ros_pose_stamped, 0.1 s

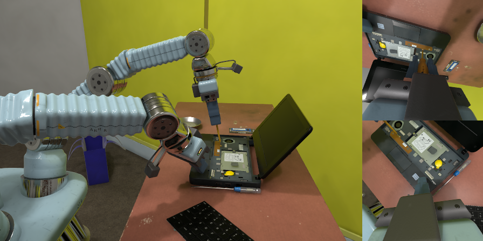R 637 -53 40, 36 50 -79, 81 -58 0, 0. L 669 113 104, 22 -3 -98, -2 100 -3, 25. Camera 666 -682 415, -11 92 -37, 99 12 -1
right_pose: {position: {x: 0.6366, y: -0.0532, z: 0.0401}, orientation: {x: -0.839, y: -0.434, z: -0.292, w: 0.148}}
right_gripper: {position: 0.0000}
left_pose: {position: {x: 0.6689, y: 0.1128, z: 0.1042}, orientation: {x: -0.010, y: 0.994, z: -0.015, w: 0.110}}
left_gripper: {position: 0.0250}

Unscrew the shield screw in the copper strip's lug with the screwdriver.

right_pose: {position: {x: 0.6366, y: -0.0529, z: 0.0375}, orientation: {x: -0.840, y: -0.434, z: -0.291, w: 0.148}}
right_gripper: {position: 0.0002}
left_pose: {position: {x: 0.6698, y: 0.1126, z: 0.1021}, orientation: {x: -0.010, y: 0.994, z: -0.015, w: 0.110}}
left_gripper: {position: 0.0000}
